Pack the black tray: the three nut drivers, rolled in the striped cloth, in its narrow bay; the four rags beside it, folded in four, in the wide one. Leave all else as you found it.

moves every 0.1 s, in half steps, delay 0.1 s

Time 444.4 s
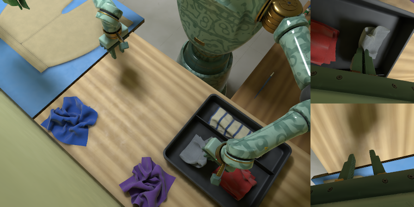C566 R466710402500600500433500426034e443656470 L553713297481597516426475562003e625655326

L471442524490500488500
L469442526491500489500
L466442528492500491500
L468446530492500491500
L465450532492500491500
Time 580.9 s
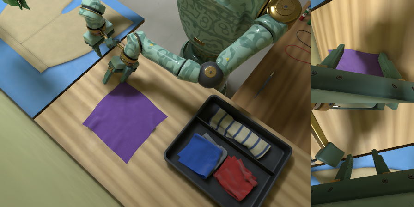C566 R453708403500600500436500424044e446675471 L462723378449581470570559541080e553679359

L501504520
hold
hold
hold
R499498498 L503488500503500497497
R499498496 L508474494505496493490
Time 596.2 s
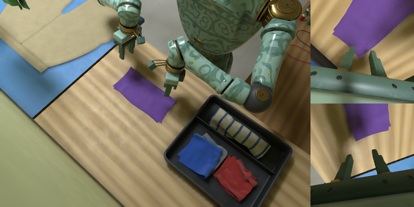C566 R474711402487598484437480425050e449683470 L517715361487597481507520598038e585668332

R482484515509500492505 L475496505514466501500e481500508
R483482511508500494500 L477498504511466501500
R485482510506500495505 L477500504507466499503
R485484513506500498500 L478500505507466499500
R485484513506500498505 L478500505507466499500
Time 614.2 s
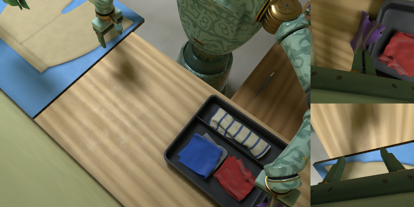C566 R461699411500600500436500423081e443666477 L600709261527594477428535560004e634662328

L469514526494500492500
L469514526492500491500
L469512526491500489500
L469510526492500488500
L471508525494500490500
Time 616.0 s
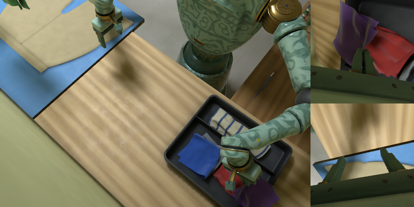C566 R461699411500600500436500423081e443666477 L585715274540585466435553554004e627665327

L484502516
L484502516
L484504516
L483506517499500498500
L483506517
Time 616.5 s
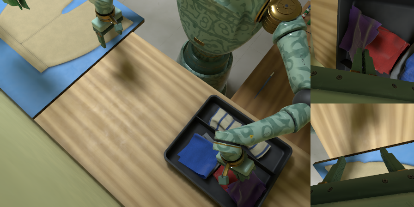C566 R461699411500600500436500423081e443666477 L582716278541584465435554554004e625666327

L486506517
L486508517499500498500
L484510516
L486512514
L486512514
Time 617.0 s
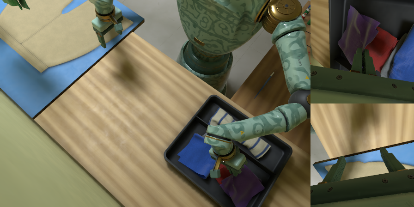C566 R461699411500600500436500423081e443666477 L577719282542583464436555553004e621667327

L486512514499500498500
L488512513
L489512512
L492508509
L495506507
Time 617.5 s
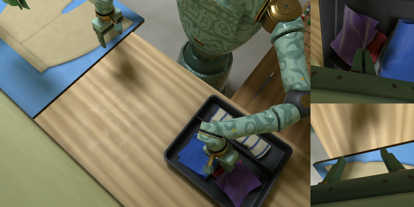C566 R461699411500600500436500423081e443666477 L573723286543583464436556553004e618668327

hold
hold
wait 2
L501498502500500500504
L500498503500500500512
hold
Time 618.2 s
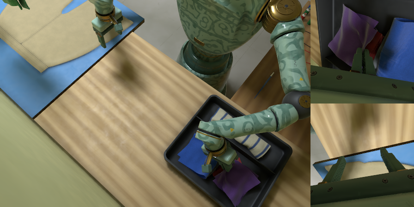C566 R461699411500600500436500423081e443666477 L573723286543583464436556553006e618669327

L498500504501500502504
hold
L498498501
hold
hold
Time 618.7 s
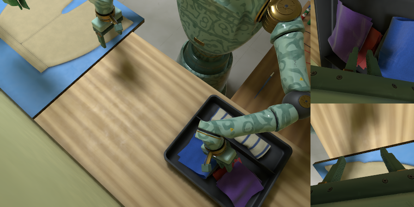C566 R461699411500600500436500423081e443666477 L572723287543583465436555553020e618669327

L501500502
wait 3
L495488507501502502500
L488478510503502503503
L485466513505500506500
L484456516509500511507
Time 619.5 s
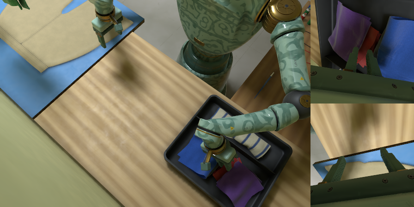C566 R461699411500600500436500423081e443666477 L571721288541584465436554554021e618667326

L489452512513500515500
L495454507518500521505
L500452506521500524500
L502452506519500523505
L504452505518500521500
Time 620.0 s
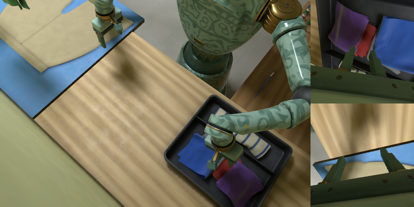C566 R461699411500600500436500423081e443667477 L568709291526594477429535561033e623661326

L504458502517498520500
L506468500513498515500
L507480499508500509500
hold
hold
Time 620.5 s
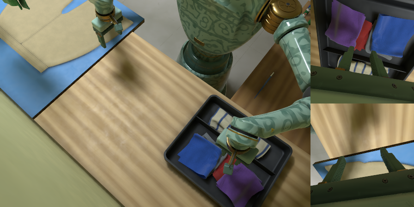C566 R461699411500600500436500423081e443667477 L569699291511599490425515564038e628657327

hold
L506484510503500503510
L512466521505500506526
L521452532508500506500
L525446542509498508517
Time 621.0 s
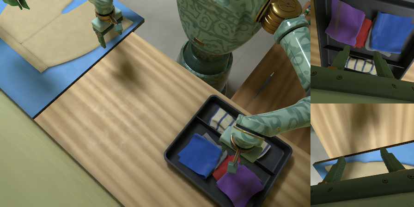C566 R461699411500600500436500423081e443666477 L571695293508599492424511564065e631655327

L527448548509498511500
L530452554511500509512
L532456559507500505500
L529462562504500502510
L526470562
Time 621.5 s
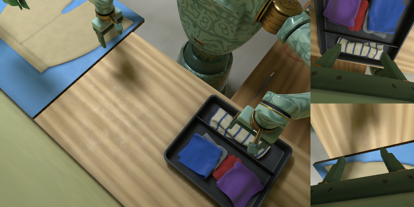C566 R461699411500600500436500423081e443667477 L578681307500600499423501564094e643649331

L524478556502500499505
L519486544
L513490531
L506496516
hold
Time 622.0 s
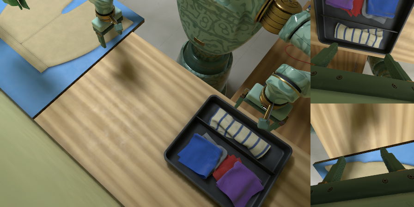C566 R461699411500600500436500423081e443667477 L584676320501600500424500564109e650646335

hold
hold
L501498502
hold
hold
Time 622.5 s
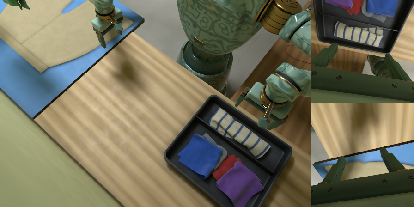C566 R461699411500600500436500423081e443666477 L584676320501600500424500564109e650646335

hold
hold
hold
hold
hold
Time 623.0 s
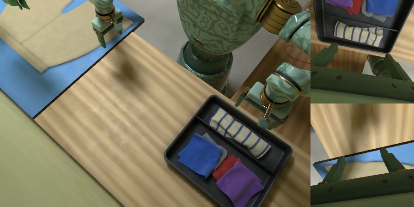C566 R461699411500600500436500423081e443666477 L584676320501600500424500564109e650646335

done
